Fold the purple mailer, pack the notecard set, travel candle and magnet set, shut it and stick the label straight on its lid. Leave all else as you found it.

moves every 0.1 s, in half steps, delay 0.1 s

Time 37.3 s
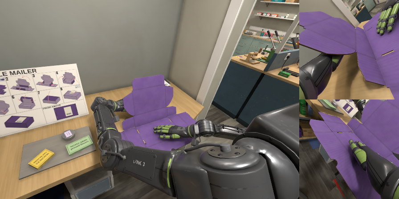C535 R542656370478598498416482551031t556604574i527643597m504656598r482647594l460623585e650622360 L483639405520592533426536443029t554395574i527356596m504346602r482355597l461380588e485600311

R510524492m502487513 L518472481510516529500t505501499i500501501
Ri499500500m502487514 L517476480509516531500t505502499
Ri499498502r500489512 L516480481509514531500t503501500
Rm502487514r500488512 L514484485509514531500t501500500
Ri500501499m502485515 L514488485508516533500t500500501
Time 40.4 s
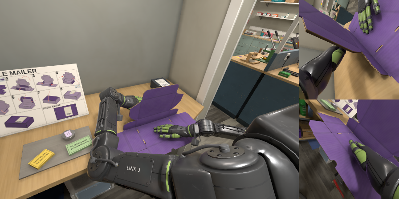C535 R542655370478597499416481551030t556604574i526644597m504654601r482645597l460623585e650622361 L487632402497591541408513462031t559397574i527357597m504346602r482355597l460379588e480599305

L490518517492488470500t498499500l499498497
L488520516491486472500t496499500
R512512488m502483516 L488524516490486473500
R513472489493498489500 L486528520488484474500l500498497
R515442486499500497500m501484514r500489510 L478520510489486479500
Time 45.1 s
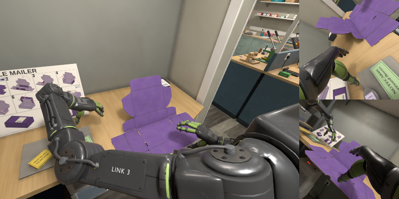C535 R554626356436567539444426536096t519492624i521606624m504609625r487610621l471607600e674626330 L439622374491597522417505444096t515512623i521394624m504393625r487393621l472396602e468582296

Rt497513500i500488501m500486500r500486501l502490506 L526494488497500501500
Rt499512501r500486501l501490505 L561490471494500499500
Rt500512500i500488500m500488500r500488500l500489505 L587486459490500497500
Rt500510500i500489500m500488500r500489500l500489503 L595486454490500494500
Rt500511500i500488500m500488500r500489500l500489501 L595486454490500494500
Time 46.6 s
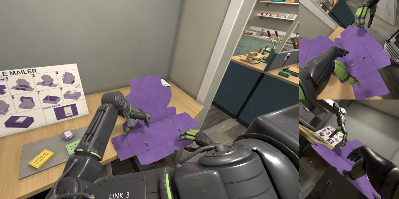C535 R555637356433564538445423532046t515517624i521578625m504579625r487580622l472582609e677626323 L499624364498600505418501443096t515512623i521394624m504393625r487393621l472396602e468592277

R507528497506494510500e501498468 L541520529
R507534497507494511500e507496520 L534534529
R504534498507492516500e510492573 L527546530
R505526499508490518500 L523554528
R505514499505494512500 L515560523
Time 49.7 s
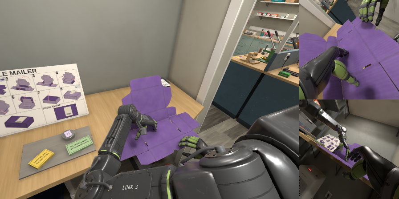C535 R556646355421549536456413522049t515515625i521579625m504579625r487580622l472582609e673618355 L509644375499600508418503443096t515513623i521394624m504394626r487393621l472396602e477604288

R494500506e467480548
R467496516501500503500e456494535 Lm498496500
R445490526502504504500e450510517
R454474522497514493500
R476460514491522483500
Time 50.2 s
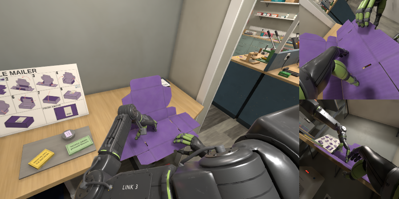C535 R548644359421548539457412522049t515515625i521579625m504579625r487580622l472582609e663615365 L509645375499600508418503444096t515512623i521394624m504394625r487393621l472396602e477604288

R487456511487526478500
R488458516487526478500
R487462522484524479500 Lt502497501
R484468523483522478500t500506500e455506506
R482472527478522478500t501508500
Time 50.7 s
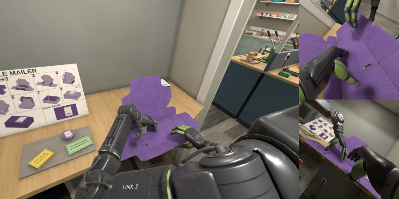C535 R545635363443568546449426544056t515508624i521579625m504579625r487580622l472582609e657619362 L509645375498600507418503443096t515512623i521394624m503393625r487393621l472396602e477604288

R482476531477522480500t501510499
R482478534476520481500t501511499 Lm500498501
R481482535474520485500t502512499
R482486538472520488500t502513499 Lm501499501
R483490541472522493500t503514499e454494507
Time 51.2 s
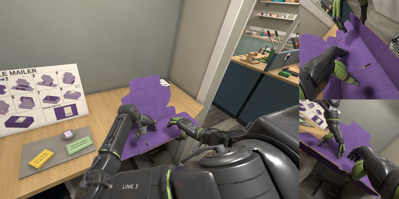C535 R542632370464586537448449569055t513509624i521579625m504579625r487580622l472582609e644620364 L509645375498600507418503443096t515512623i521394624m502392625r487393621l472396602e477604288

R481496547476526502500e461496503 Lm502500501
R480502553479528508500t503514500 Lt501498500
R480512553483520509500t504513500
R481518547489512507500 Lm502500500
R489512531 Lt501498501m502501500
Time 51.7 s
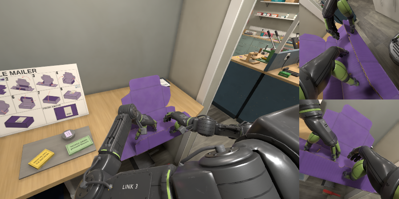C535 R538633381468592524463465586049t514516624i521579625m504579625r487580622l472582609e635620364 L509645375498600507418503443096t515512623i521394624m503392625r487393621l472396602e477603288

R495504516
Rt502507499 Lm503501501
hold
Rt502506499 Lm503501502
Lm503502502
R501500503t502505499
R510492483508492498500
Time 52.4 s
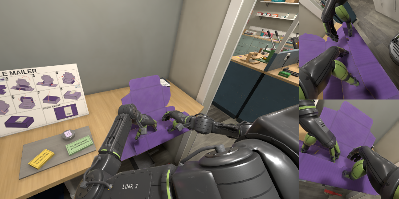C535 R537633383468592523464466587047t516517624i521579625m504579625r487580622l472582609e634620364 L509645376498600507418503443096t516512623i521394624m504393625r487393621l472396602e477604288

R521484461516484493500t501504500e518496508 Lt500497501
R540490461511480490500t501501500 Lm502502501
R555500474497482489500t500499500 Lt500496501
R570508495484490488500t499497500 Lm502503501
R580512515477496488500t499497500
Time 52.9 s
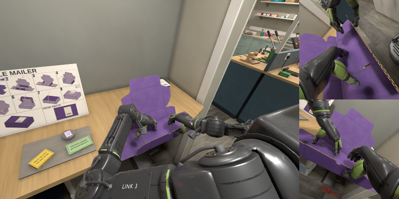C535 R546632375471593521449467579044t517520624i521579625m504579625r487580622l472582609e641619366 L509645376498600507418503442096t516512623i521394624m504392625r487393621l472396602e477604288

R578516530477488488500t498496500e591464526 Lt500496501
R571516537481476489500t499496500e598444535 Lt499495501
R566512541483470490500 Lm502504501
R559512542483472490500 Lt499494501
R537512555485482491500 Lt499493502
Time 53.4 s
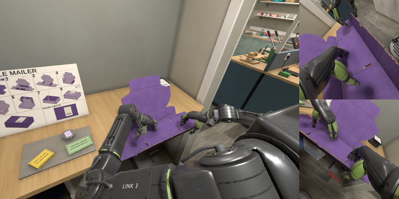C535 R566636382480598499433487573049t515515624i521579625m504579625r487580622l472582609e665608372 L509645376498600507418503442096t516513622i521394624m504393625r487393621l472396602e477604288

R509512563488494493500 Lt499492502m502504502
R476512567491506495500 Lt499493501
R448510560496516495500 Lt499494501
R429510537502524492500t499501501 Lt499495501
R419508510504526489500 Lm503506502
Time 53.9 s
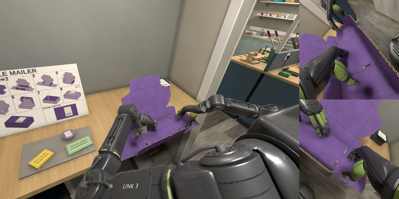C535 R562639398486599491434498575052t515512624i521579625m504579625r487580622l472582609e664602378 L509645376498600507418502442096t515512622i521394624m504392625r487393621l472396602e477604288

R420506478504524489500t500503501e389520504
R428504460506522490500e398516495
R457502467506514494500t502503500 Lm502506502
Rt502501500 Lt498495501
Rt502500499
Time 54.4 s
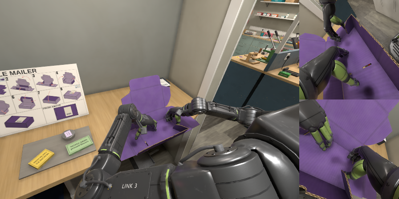C535 R546641393493600496448500586048t514516625i521579625m504579625r487580622l472582609e639607378 L509645376498600507418502442096t516512622i521394624m504392625r487393621l472396602e477604288

Rt502500499 Lm502507502
Rt502499500
R501498498 Lm502507502
R502498497t502498500 Lt497495501
Lm502508502
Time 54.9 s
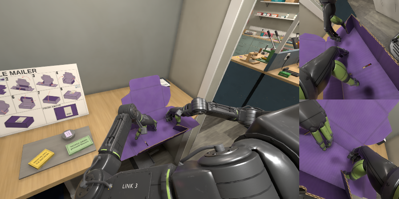C535 R546641393493600496448500585048t515516624i521579625m504579625r487580622l472582609e638607378 L509645376498600507418503442096t516513622i521394624m504392625r487393621l472396602e477604288

Rt501498500
hold
hold
Rt500498500 Lm501508502
R510498503499500502500t500491500i500507500m500507500r500507500l500507500
R540494523494500510500t500477499i500519500m500519500r500518500l500515497
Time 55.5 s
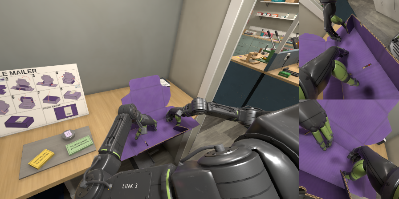C535 R546641393493600496448500585049t516515624i521579625m504579625r487580622l472582609e638607378 L509645376498600507418503442096t515513622i521394624m504393625r487393621l472396602e477604288

R570492544486500520500t500472498i500519500m500520500r500519500l500516495 Lm502509502
R583490552482500527500t500476497
R583490549482500531500t500493499i500505500r500506499
R574492539482500531500t499504501l500502499
R565492532480500530500t499508502e593470481
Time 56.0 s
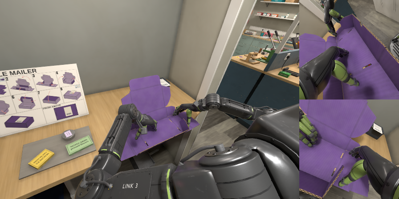C535 R562639403474595485448500585096t516485622i521600625m504600625r487600622l472600605e663605376 L509645376498600507418503442096t515513622i521394624m504393625r487393621l472396602e477604288

R558492535480500530500e580466482
R548494545483500529500 Lm502509503
R508498561487500522500
R471500573491500515500
R440504558496496511500
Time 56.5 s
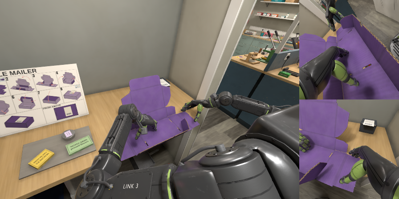C535 R574637414451582470448500585093t515493624i521601626m504601625r487601621l472601604e678598373 L509644376498600508418503442096t514512623i521394624m504394626r487393621l472396602e477604288

R435506527501492510500
R453506477509488508500
R482506436512486507500 Lm502508501
R517508417509488505500
R530510418504492500500i500498500
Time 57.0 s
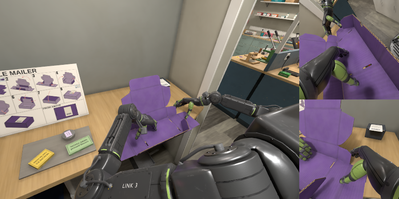C535 R562638416446578468441492580093t515493624i521602625m504601625r487601621l472601604e669603375 L509644376499600507418503443096t515512623i521394624m504394626r487393621l472396602e477604288

R502502441503506490500
R468494467501518482500
R457492482509520477500
R466496487517516475500i501499500
R475498487522510474500e453512512 Lt499496501
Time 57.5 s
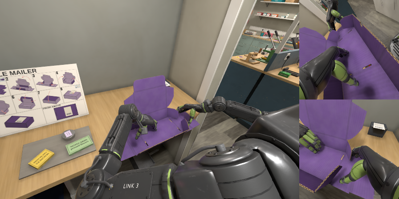C535 R561639403453585476446494584093t515493624i520601625m504601625r487601621l472601604e669607370 L509645376498600507418503442096t514512623i521394624m504394625r487393621l472396602e477604288

R481500489524504475500e455506513
R479502485524502475500
R470504480523502477500i501500501
R455500471515500486500 Lt500495501m502507502
R444500465
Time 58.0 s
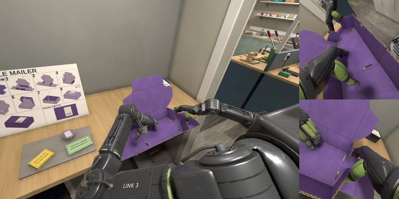C535 R555640400473596497449488585093t514493624i521600625m504601625r487601621l472601604e657611372 L509645376498600507418503442096t514513622i521394624m504395625r487393621l472396602e477604288

R437500461502500501500i502499500
R443500464502500501500t503500501 Lm502507502
R465500477t504499501
R495498497
R530496520497500501500i500502500e531486511
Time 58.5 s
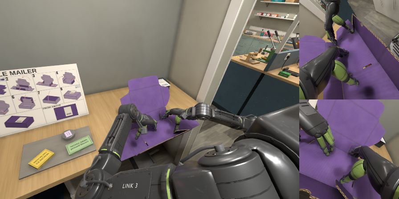C535 R542640392475597500449486585091t514493625i522599626m504601625r487601621l472601604e643615370 L509644376498600507418503443096t515511623i521394624m504393625r487393621l472396602e477604288

R557494536493500500500e557478518 Lt500497500
R570494544493500500500e568476515
R568494543494500499500t500498500 Lm502508502
R568494543494498499500t499499500i499500500 Lt500495501
R561494538494498499500t499500500
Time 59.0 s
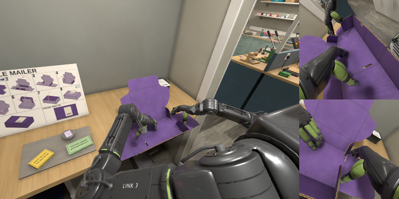C535 R556639401475597496449490585093t516493625i522601626m504601625r487601621l472601604e656610373 L509644376498600507418502443096t515512622i521394624m504393625r487393621l472396602e477604288

R538494522496500500500i499499500
R512496507
hold
hold
hold
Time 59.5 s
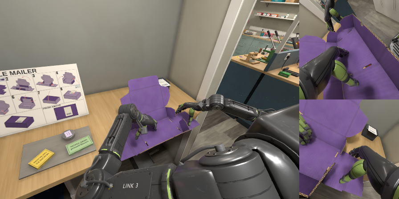C535 R564639406475597493448493585093t515493624i521600626m504601625r487601621l472601604e664607374 L509644376498600507418503443096t515512622i521394624m504393625r487393621l472396602e477604288

hold
R500500500 Lt501495501m502508502
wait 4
R535496493491502507500t500511500i500489500m500488500r500487500l500490504
R572494489483506513500
R590494486481508517500t500510499i500491499m500488500r500487500
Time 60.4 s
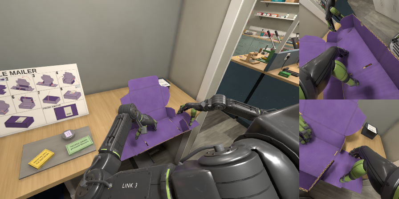C535 R569638405472595489449495586080t515499625i521593626m504594625r487594621l472595607e667606373 L509644376498600507418503443096t516512622i521394624m505393625r487393621l472396602e477604288

R588494485481506517500t500509499i500491499m500488500r500489500l500490502
R586494484479506516500t500511500i500490500m500495500r500495500
R582496483479506516500t500505500i500495500m500495500r500495500 Lm501508502
R574500486480506518500t500505500i500496500m500497500l500497500
R563506488478504522500t500503500m500498500
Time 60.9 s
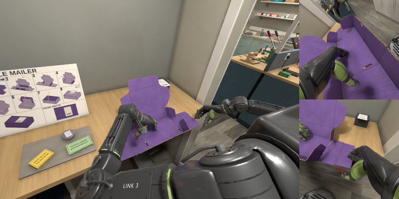C535 R592637400456586475455503589054t515512624i521581625m504582625r487582621l472583610e693594363 L509644376498600507418503443096t515512622i521394624m504393625r487393621l472396602e477604288

R549514492477502526500t500513498i500493499m500496499
R534520494479502527500t500504500i500498500m500498500
R525526496480504525500t500498500i500501500m500499500
R521532496481504524500
R509548496484502523500m500501500
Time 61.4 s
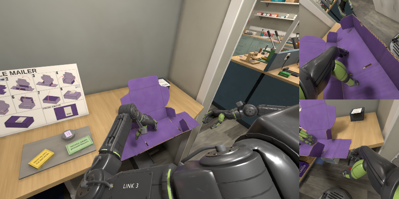C535 R602642398437568462456510589046t515517624i521578625m504578625r487580621l472581609e704582357 L509644376498600507418503443096t515512622i521394624m504394625r487393621l472396602e477604288

R492566493487502522500
R469560482491500515500
R445540467 Lm502508502
R451518473 Lt502495502
R477504488
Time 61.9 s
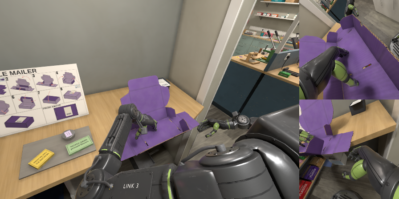C535 R595655393428555457455511589049t515515624i521579625m504579625r487580621l472581609e699597352 L509644376498600507418503443096t515512622i521394624m504394625r487393621l472396602e477604288

hold
Lt502495501
hold
Lt502496501
hold
R498496499 Lm502507501
R498472499501500498500
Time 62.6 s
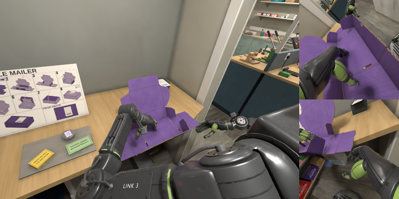C535 R594655392428555457455511589049t515515624i521579625m504579625r487580621l472581609e698598353 L509644376498600507418503443096t515512622i521394624m504394625r487393621l472396602e477604288

R500444500503500495500
R498438503512494495500
R492450505522486499500
R490460506526482499500 Lm503507502
R489468507528480500500i501501500
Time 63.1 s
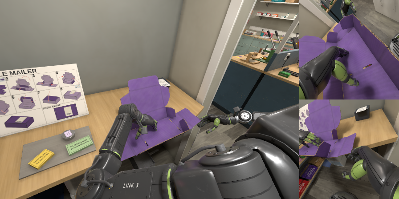C535 R594644393432561459451504587049t515515624i520579625m504579625r487580621l472581609e701589357 L509645376498600507418503443096t515512623i521394624m504394625r487393621l472396602e477604288

R487472511530478501500
R485474510528476503500 Lm502507502
R482474510527478502500
R482474510526478499500 Lm502506502
R479474511526476499500i500501501
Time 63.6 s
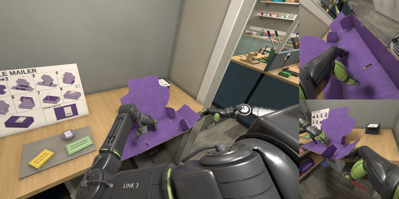C535 R591637396439570463435483574049t515515624i521579625m504579625r487580621l472581609e699591358 L509645376498600507418503443096t515512623i521394624m504394625r487393621l472396602e477604288

R478474510526474499500
R478474510526474499500
R478476510524474498500
R477478507524474498500
R474478508524474498500
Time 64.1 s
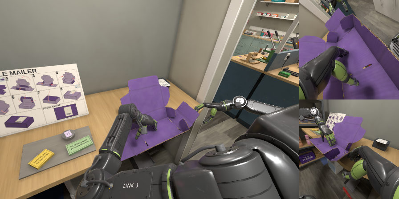C535 R586631399448580468420468550049t515515624i521579626m504579625r487580621l472581609e693595362 L509644376498600507418503443096t515512623i521394624m504394625r487393621l472396602e477604288

R470476508523474497500i501501499 Lm502506503
R471476506521472496500
R469478505521472496500
R469480505521472496500
R467480504521472496500
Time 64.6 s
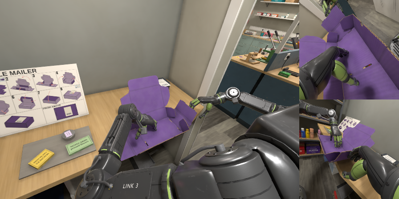C535 R579625402458587474410463521049t515515624i522579625m504579625r487580621l472581609e683597370 L509644376498600508418503443096t515511623i521394624m504394626r487393621l472396602e477604288

R467482504521472496500i499502500 Lm501506501
R467484501518470497500
R467484497516470496500
R468484495517470494500
R467486492517470494500
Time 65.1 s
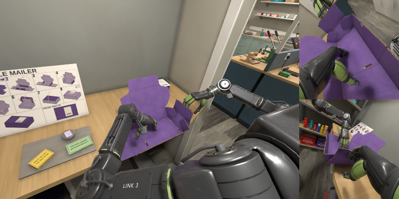C535 R571621403468593480407465488050t515515624i521579625m504579625r487580621l472581609e670597378 L509644376498600507418503443096t515512623i521394624m504394625r487393621l472396602e477604288

R466490487513476494500i500500501
R466492482510482494500i500499500
R469494482506490497500
R472496484
R499496495493510503500m500502500
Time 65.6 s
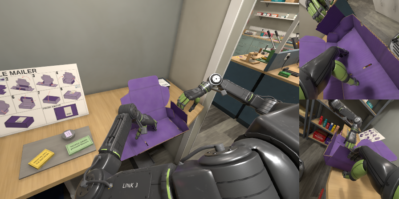C535 R562619400476596485410473466049t515515624i521580625m504578625r487580621l472581609e659595384 L509644376498600507418503443096t515512623i521394624m504394625r487393621l472396602e477604288

R530494508487522506500e546500485
R546494516485528505500 Lm501506501
R546492516485528505500
R538482514488524505500
R528470512491518504500m501501500
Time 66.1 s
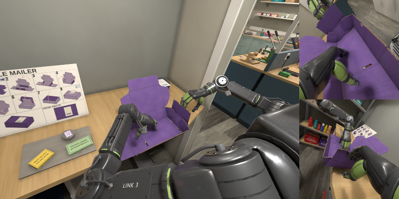C535 R569618402469593481407466486050t515515624i521579625m504580625r487580621l472581609e669595380 L509644376498600507418503443096t515512623i521394624m504394625r487393621l472396602e477603288

R510456506497504501500
R496448500503492499500m500499500
R492462498505492499500
Lm501505502
hold
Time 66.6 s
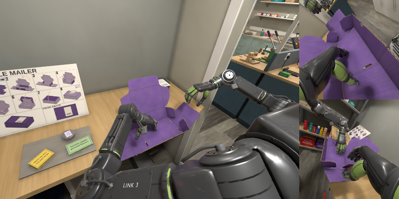C535 R571607403467592481407465490050t515515624i521579625m504580625r487580621l472581609e671592381 L509645376498600507418502443096t515512623i521394624m504394625r487393621l472396602e477603288

hold
hold
hold
R498498499
Lm502505502
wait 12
Lm501505502
hold
hold
hold
hold
hold
hold
R522512506490512501500
